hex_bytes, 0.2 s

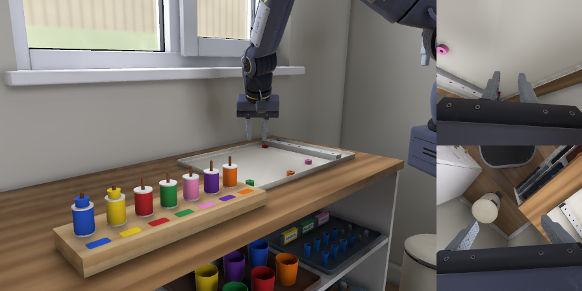R 602 -3 954, 0 100 0, -100 0 -8, 110. L 109 203 984, 4 92 39, -99 0 10, 31. Base. Camera 289, 0 23 97, 100 0 0

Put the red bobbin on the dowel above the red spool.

8008008008008008000005E878593F88A7EA95AB80800800800
